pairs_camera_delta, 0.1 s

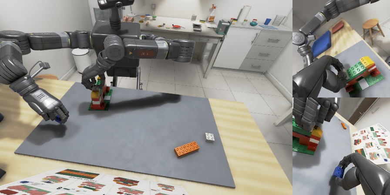R -353 80 556, -5 74 67, 92 30 -26, 27, tips 15 26 124, 24 68 125, 6 68 125, -10 43 56, -22 42 51. L -232 -50 635, -5 74 68, 100 1 6, 26, tips 15 -28 124, 24 -68 125, 7 -69 125, -10 -43 56, -22 -42 51. Base. Camera 525, 5 -74 -68

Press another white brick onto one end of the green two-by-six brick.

R: position x=+0 y=+0 z=+0 grip=-15 thumb thumb_x=+2 thumb_y=+13 thumb_z=-3 index index_x=-1 index_y=-7 index_z=-2 middle middle_x=+0 middle_y=-5 middle_z=-2 ring ring_x=+0 ring_y=+0 ring_z=+0 little little_x=+1 little_y=-1 little_z=+0 | L: position x=+0 y=+6 z=+6 rotation rx=+0.1 ry=+0.1 rz=-0.1 grip=-16 thumb thumb_x=+5 thumb_y=-40 thumb_z=-19 index index_x=-3 index_y=+23 index_z=-8 middle middle_x=-1 middle_y=+20 middle_z=-8 ring ring_x=-1 ring_y=+0 ring_z=+0 little little_x=+0 little_y=+0 little_z=+0 | base forward=+0 left=+0 turn_left=+0.0
